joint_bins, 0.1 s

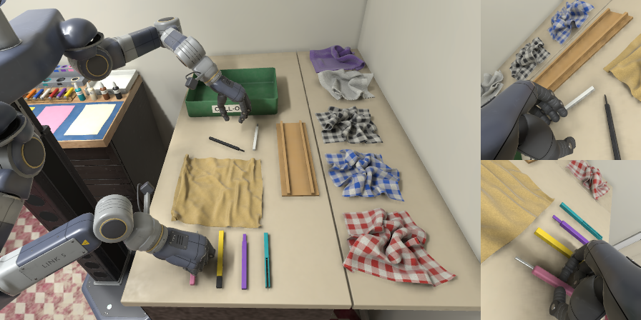R joints 86 67 -88 117 53 -68 27, 442 -313 -2, 0 0 -100, 100 4 0, 1, tips 17 34 106, 19 56 108, 7 44 64, -10 41 57, -22 40 52. L joints 46 88 -82 107 61 -76 54, 514 137 77, -1 0 -100, -99 14 1, 31, tips 15 -24 125, 21 -69 125, 4 -70 125, -12 -70 121, -28 -72 109. Torso joints 563. Base. Camera 602 -637 641, -7 71 -70, 100 4 -7

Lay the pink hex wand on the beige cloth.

128 129 129 128 129 127 128 0 128 129 128 128 127 128 128 128 128 128 128 128 128 129 127 128 128 128 128 128 128 128 82 128 128 128 128 128 128 128 128 128 128 128 128 128 128 128 128 128 128 128
